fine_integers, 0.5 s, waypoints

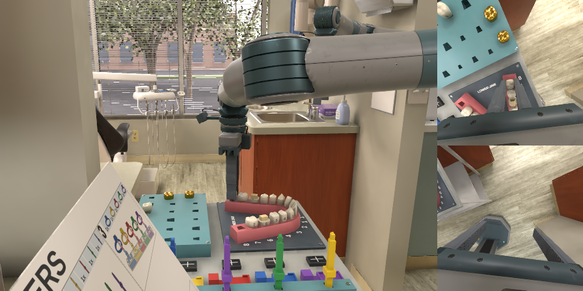R 476 -213 228, 0 0 -100, 0 -100 0, 128. L 607 225 23, 0 0 -100, 23 -97 0, 22. Base. Camera 246 1055 374, 42 -87 -24, -90 -44 0
47650,-21328,22778,-31413,-1,30,12800,60721,22548,2287,31162,3591,14,2212,0,0,0

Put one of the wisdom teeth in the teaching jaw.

47651,-21317,22780,-31414,-1,14,12800,60657,22558,1746,31164,3589,17,1654,-3,-2,-5
